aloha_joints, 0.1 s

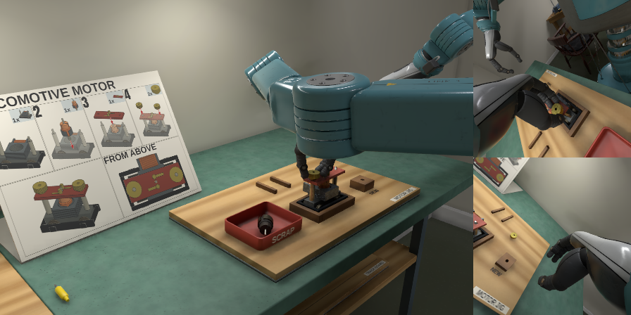R joints 120 53 -113 131 59 -76 91, 468 -213 170, 0 0 -100, 99 -15 0, 42, tips 15 18 124, 24 76 126, 7 75 125. L joints 90 19 -84 65 117 -78 -74, 519 45 113, 0 1 -100, 43 90 1, 24, tips 16 -27 124, 24 -65 125, 7 -65 125. Torso joints 295. Base. Camera 114 822 472, 57 -74 -36, -79 -61 1
[1.568, 0.328, -1.474, 1.129, 2.039, -1.355, -1.290, 0.25, 0.016, -0.027, 0.124, 0.024, -0.065, 0.125, 0.007, -0.065, 0.125, 2.090, 0.928, -1.964, 2.279, 1.032, -1.332, 1.596, 0.44, 0.015, 0.018, 0.124, 0.024, 0.076, 0.126, 0.007, 0.075, 0.125, 0.295, 0.000, 0.000, 0.000]

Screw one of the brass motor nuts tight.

[1.603, 0.491, -1.558, 1.436, 1.899, -1.018, -0.741, 0.35, 0.016, -0.023, 0.124, 0.024, -0.070, 0.125, 0.007, -0.071, 0.125, 2.088, 0.929, -1.965, 2.278, 1.030, -1.330, 1.595, 0.44, 0.015, 0.018, 0.124, 0.024, 0.075, 0.126, 0.007, 0.075, 0.126, 0.296, 0.000, 0.000, 0.000]
